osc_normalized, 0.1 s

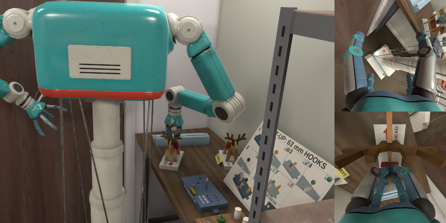R 219 -270 888, 2 0 -100, 86 51 1, 2, tips 0 -7 124, 9 0 125, 0 8 124, -8 0 125. L 253 268 944, 23 -68 -70, 24 -66 71, 126, tips 0 73 123, 73 0 123, 0 -73 123, -73 0 123. Base. Camera -1166 -149 1519, 94 -6 -34, -5 -100 4

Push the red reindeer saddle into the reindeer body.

[0.010, 0.000, 0.037, 0.000, 0.000, 0.000, 1.00, 0.000, -0.075, 0.061, 0.072, 0.000, 0.093, 0.000, 0.072, 0.090, -0.072, 0.000, 0.096, 0.000, 0.000, 0.000, 0.000, 0.000, 0.000, -1.00, 0.000, 0.000, 0.000, 0.000, 0.000, 0.000, 0.000, 0.000, 0.000, 0.000, 0.000, 0.000, 0.000, 0.000, 0.000]
